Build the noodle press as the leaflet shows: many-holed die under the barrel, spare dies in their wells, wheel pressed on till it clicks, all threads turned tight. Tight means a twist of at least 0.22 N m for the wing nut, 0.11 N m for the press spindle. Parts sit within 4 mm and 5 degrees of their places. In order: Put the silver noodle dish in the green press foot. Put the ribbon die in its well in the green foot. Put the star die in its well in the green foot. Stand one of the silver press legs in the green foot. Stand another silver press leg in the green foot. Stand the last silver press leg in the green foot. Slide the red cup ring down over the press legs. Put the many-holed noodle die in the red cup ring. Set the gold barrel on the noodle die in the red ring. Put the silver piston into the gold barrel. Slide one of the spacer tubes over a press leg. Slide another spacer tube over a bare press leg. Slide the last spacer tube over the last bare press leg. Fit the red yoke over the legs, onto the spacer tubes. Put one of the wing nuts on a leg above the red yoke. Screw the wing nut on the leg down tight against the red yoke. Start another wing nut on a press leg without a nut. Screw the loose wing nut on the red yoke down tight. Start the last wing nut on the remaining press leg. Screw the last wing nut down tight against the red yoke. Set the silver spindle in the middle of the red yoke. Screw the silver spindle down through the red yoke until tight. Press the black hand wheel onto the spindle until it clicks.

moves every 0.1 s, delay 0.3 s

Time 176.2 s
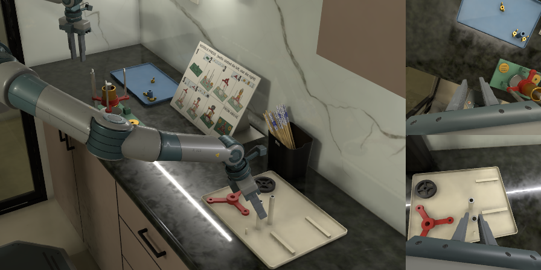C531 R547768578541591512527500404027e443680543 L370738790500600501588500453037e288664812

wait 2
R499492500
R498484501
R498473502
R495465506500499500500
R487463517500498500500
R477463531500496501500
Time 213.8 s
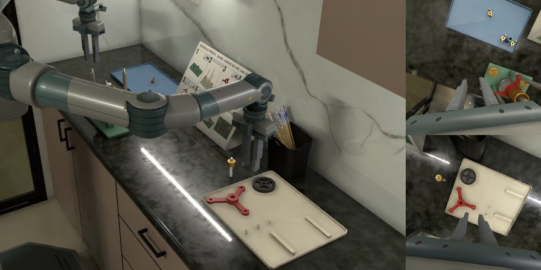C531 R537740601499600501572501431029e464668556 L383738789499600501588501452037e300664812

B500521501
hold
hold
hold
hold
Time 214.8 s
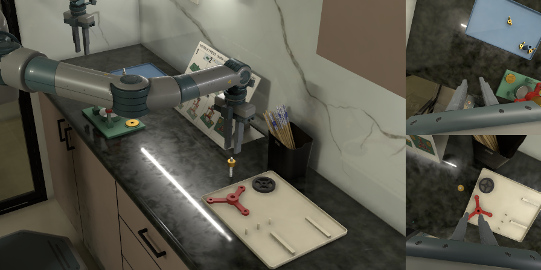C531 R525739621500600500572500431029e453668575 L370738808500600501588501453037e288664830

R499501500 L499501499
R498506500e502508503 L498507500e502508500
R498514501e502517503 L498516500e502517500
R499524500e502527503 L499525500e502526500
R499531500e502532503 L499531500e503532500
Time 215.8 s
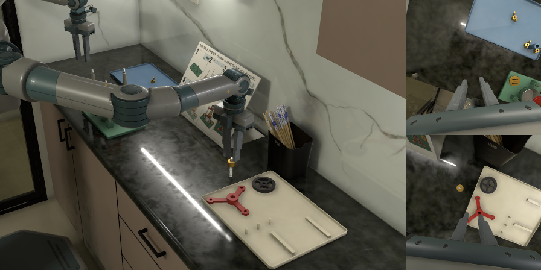C531 R525749622500600500572500431029e453678575 L370748809500600501588501453037e288673830

R499524500e501529503 L499524500e502529500
R499516500e501522503 L499516500e502522500
hold
hold
hold
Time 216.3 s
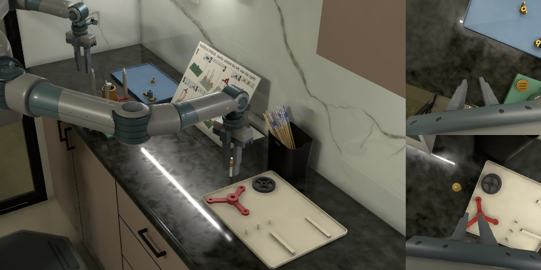C531 R525762622500600500572500431029e453690575 L370762809500600501588500453037e288686830

hold
hold
R500499494500500500510
R501500487500500500531
R503506476
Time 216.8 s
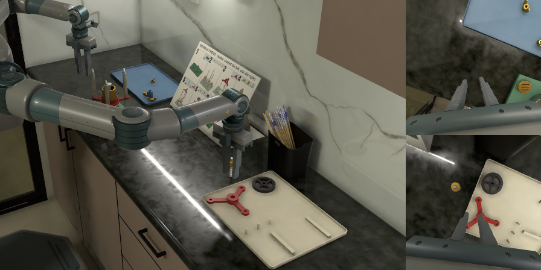C531 R525764622500600500572500431029e453693575 L370763809500600501588500453037e288689830

R504514469
R503519473
R502518482
R501514492
R499509497
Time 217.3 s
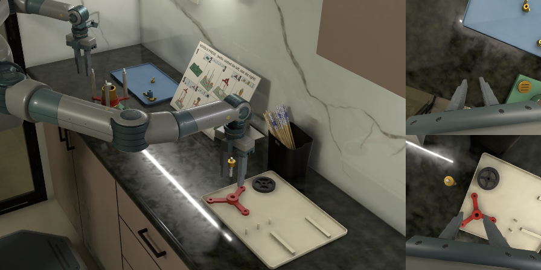C531 R526767615500600500573500431060e452694573 L370764809500600501588500453037e288689830

R499505500
R499502500
hold
hold
hold
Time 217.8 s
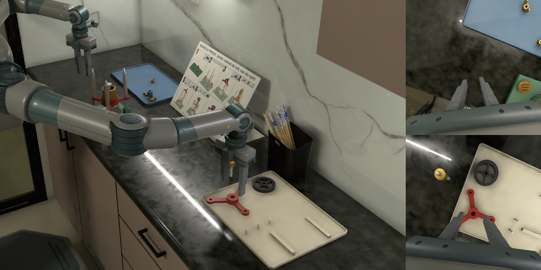C531 R527772611500600500572500431060e451697572 L370764809500600501588500453037e288689830

R499504500500500500494
R499510500500500500491
R499518500
R499522500
R499519500
R499514500
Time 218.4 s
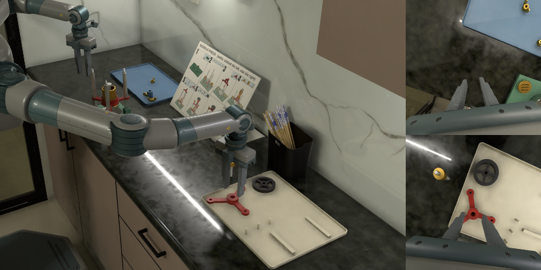C531 R527774611500600500572500431051e452697572 L370764809500600501588500453037e288689830

R499507500
R499503500
hold
hold
R499499500500500500460
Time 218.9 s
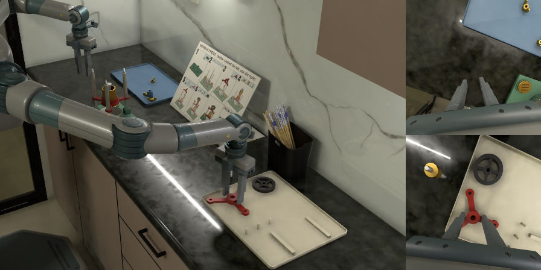C531 R527781612500600500572500431051e452700573 L370764809500600501588500453037e288689830

R498499500500500500460
R498499500500500500461
hold
hold
R499499500
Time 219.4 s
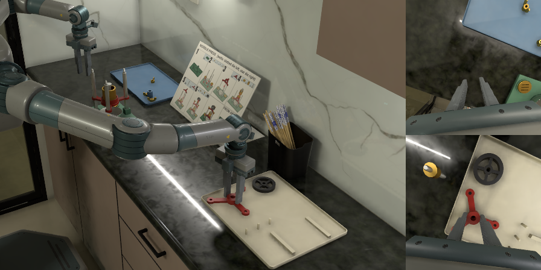C531 R527781612500600500572500431039e452700573 L370764809500600501588500453037e288689830

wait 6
R499499501
hold
hold
R499493500
R498486501
R495473504500501500500e501487499
R490461510
R480452520500503500500
R471449530500504500500
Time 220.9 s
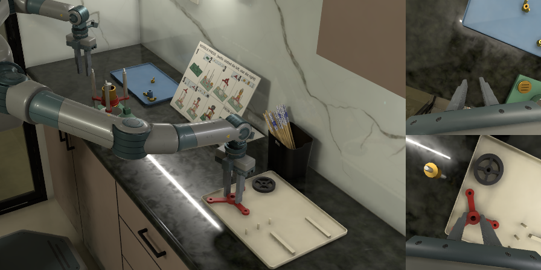C531 R527781612500600500573500431039e452700573 L370764809500600501588501453037e288689830

R464451539500505500500
R459455543500505500500
R456459547500505500500
R455462549500505501500e504486508
R454465550500505501500
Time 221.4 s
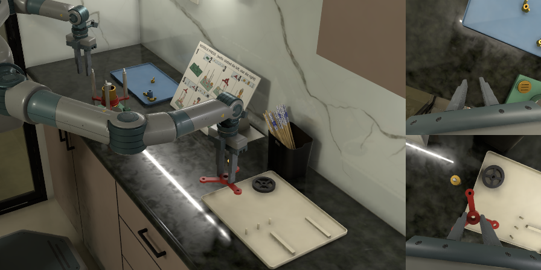C531 R520764620500600500570500428039e450693570 L370763809500600501588500453037e288690830

R453467551500506501500
R452469550500506501500
R452469551501506501500
R452470552501505501500
R452472552500505500500e512486528
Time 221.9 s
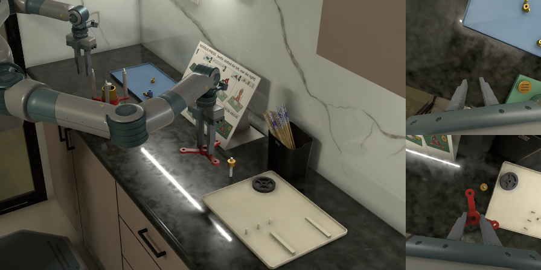C531 R502749639500600499564499423039e451688571 L370764809500600501588501453037e288689830

R451473553500505500500e513483533
R451473553500505500500
R451474552500506501500
R451475552500506501500
R451476553501506501500
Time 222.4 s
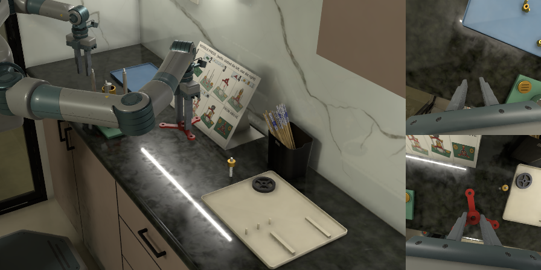C531 R484738660501600500558499418039e455683580 L370764809500600501588501453037e288689830

R451477553501505501500e510482550
R451478553501505500500e508480553
R450479552500505500500e506479556
R450479552500505500500e504480558
R450481552500505500500e501480560
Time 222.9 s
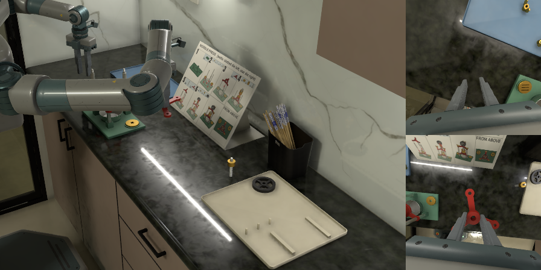C531 R464729681500600500551500414039e460677598 L370764809500600501588501453037e288689830

R450481553501505500500
R450483553501506500500
R450484553501506501500
R451486552500506501500
R451488553500506500500
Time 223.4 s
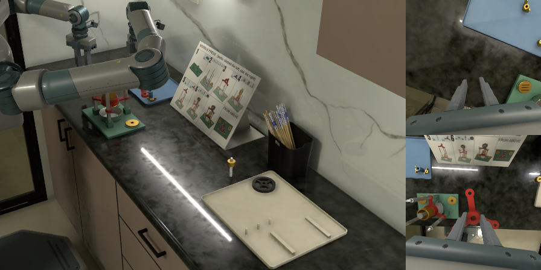C531 R445722703501600499545499411039e461668621 L370764809500600501588500453037e288689830

R450491553501505500500e481485565
R450495553501505500500e479487562
R451501551501504500500e477492561
R458510543501504500500e480500553
R466517534501504500500e484506543
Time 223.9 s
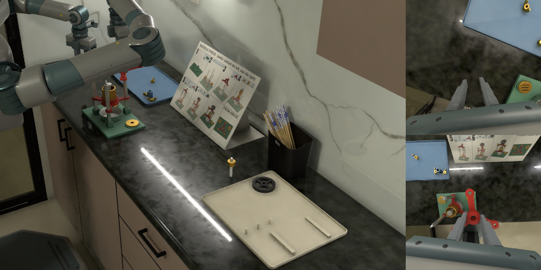C531 R425717725500600499537499407039e456661647 L370764809500600501588500453037e288689830

R479519521e491510527
R489517511e496511516
R495512503e499509508
R498508500e500506504
R499504499
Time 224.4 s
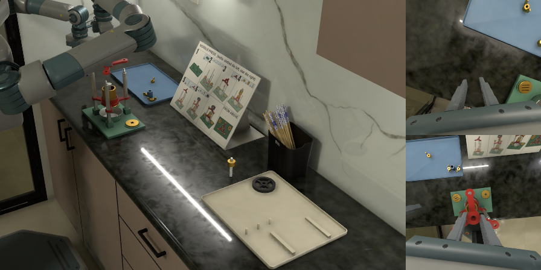C531 R409721742500600499532499405039e449660667 L370764809500600500588500453037e288689830

hold
hold
R500499498
hold
hold
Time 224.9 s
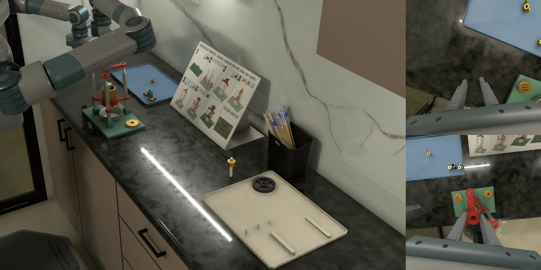C531 R408725743500600500531500405039e448662669 L370764809500600501588500453037e288689830

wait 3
R499497497
hold
hold
R500498497
hold
hold
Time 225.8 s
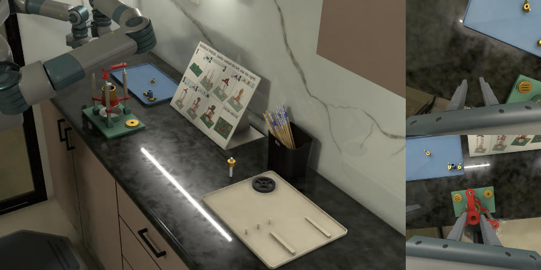C531 R408725743500600500531500405039e449662668 L370764809500600500588500453037e288689830

hold
hold
R500500498
R501502498500501500500
R502504497
R501505498
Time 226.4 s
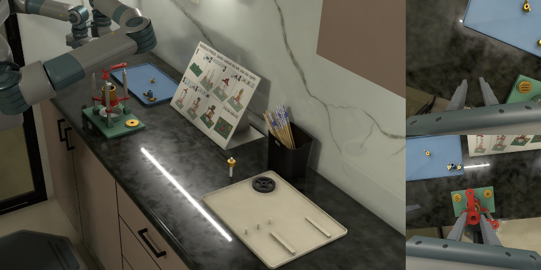C531 R408725743500600500531500405039e449662668 L370764809500600500588500453037e288689830

R501505498
R500505498
R500506498
R500506498
R499506498
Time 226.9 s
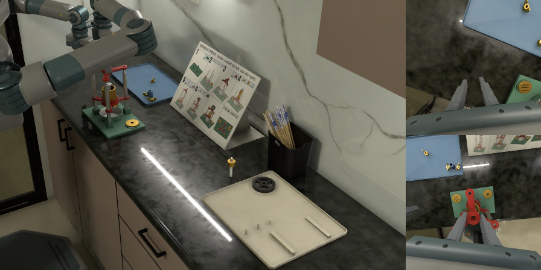C531 R408728742500600500530500405039e449664668 L370764809500600500588500453037e288689830

R499506498
R499506498
R500506498
R500505499
R500504499
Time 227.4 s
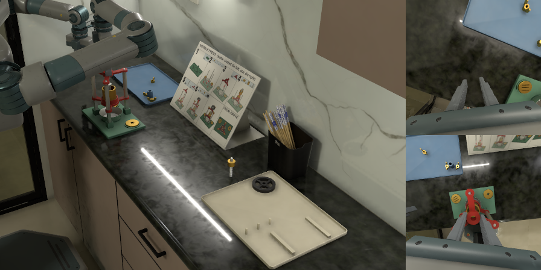C531 R408731742500600500530500405039e450666668 L370764809500600500588500453037e288689830

R499498498
hold
R500498499
hold
hold
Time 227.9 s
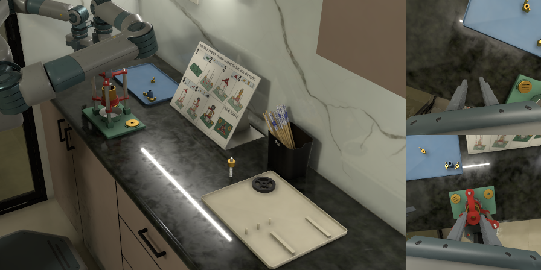C531 R408732742500600500530500405039e450667668 L370764809500600501588500453037e288689830

hold
R499499498500500500514
hold
hold
hold
R500498499
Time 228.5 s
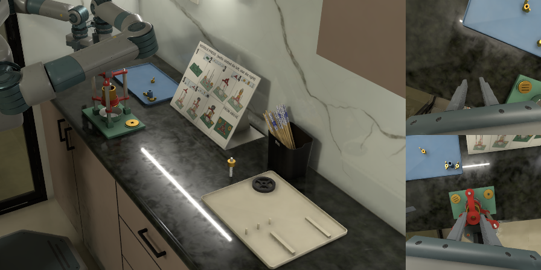C531 R408732742500600500530500405048e450667668 L370764809500600500588500453037e288689830

R500493499
R501487498501500500500
R507482492501498500500
R517481484500496500500
R531485473500494500500
R543490463500492500500
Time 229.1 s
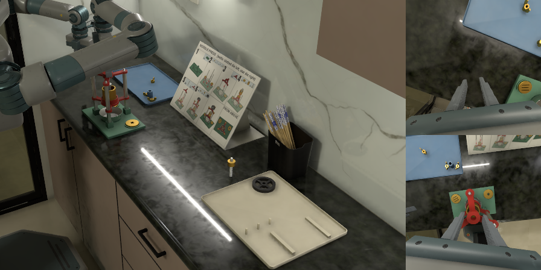C531 R408731742500600500530500405053e450666668 L370764809500600500588500453037e288689830

R551497457500490500500
R555501453500489500500
R556505452500489500500e517513443
R556507452500489500497
R556508452500489500500
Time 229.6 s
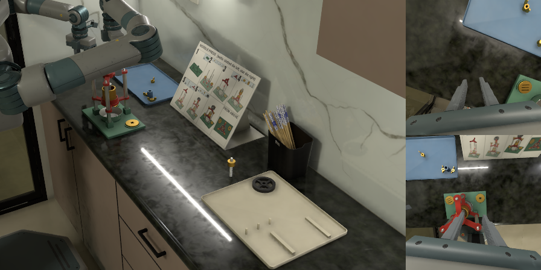C531 R421726732500600501538501408053e455666654 L370764809500600500588500453037e288689830

R556509452499489499500
R556510453499490499500
R556511453500490499500 L501499499
R556511453500490500500e501513452 L505499497500498500500
R556512452500490500500 L513498494500496500503
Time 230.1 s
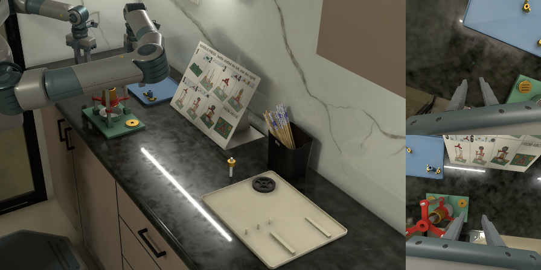C531 R444728714499600501553501415050e462672630 L370764809500600500588500453037e288689830

R555513452500490499500 L528497489500492500500
R555513453500490499500 L542496485500489500504
R556514453500489499500 L555496481500485500500
R556514453500489499497 L563497478500483500505e571496491
R555515453500489499500 L568497477500482500500e574496487
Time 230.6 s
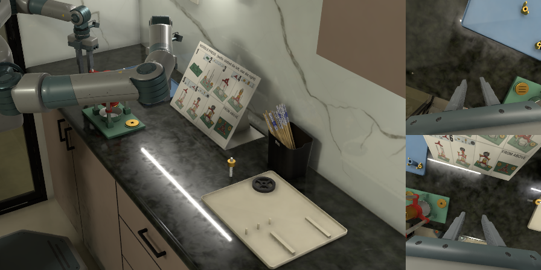C531 R466733695499600501564501423050e462678611 L374763808500600500590500456040e292689830

R554515454500490499500 L569497476500482499505e573495483
R554516454499490499500 L569498476501482499500e572499479
R554516454499489499500 L569499476501481499500e571501475
R554517454500489499500 L570500476500481499500e570503471
R554518454500489499500 L570502476500481499500
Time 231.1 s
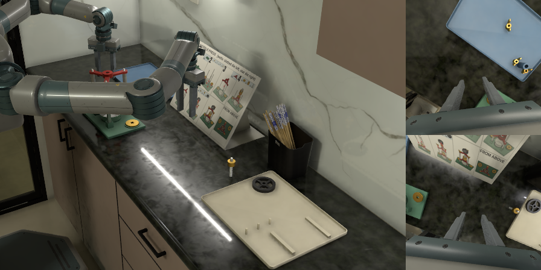C531 R489740677499600501575501434047e461683597 L399762800499600500597501478054e319688827

R553521455500490499500 L569504477500482498500
R551522457500491498500 L568506477501482498503
R545522463500492498500 L560510481501484498500
R536522470499493499500e502509509 L548515484501487499500
R524520480e502506510 L531517490500492499500
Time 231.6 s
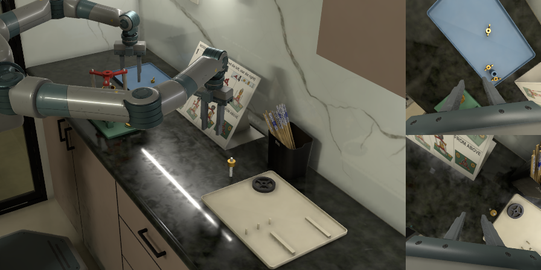C531 R512747659498600501584502446047e459687592 L427763790499600500600501504054e346688816

R512517490499497499500 L516516495
R504512496 L506513499500498498500
R500506500 L501508500
R499503500500500499500 L499504500
L499502500
